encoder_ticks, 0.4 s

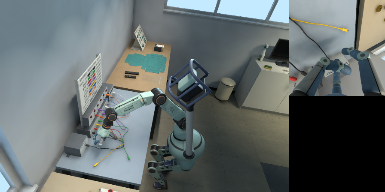R joints -31 26 73 6 46 -19, 557 370 115, 26 36 -90, 65 62 44, 32, tips 0 27 107, 20 11 147, -19 11 146. Torso joints 104. Base. Camera 212 1174 1236, 6 -79 -61, -98 -16 10
1698,2345,2882,2122,2571,1828,32,0,27,107,20,11,147,-19,11,146,104,0,0,2048

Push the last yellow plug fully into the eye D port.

1642,2448,2796,2113,2567,1717,32,0,27,108,20,11,147,-19,11,146,104,0,0,2048
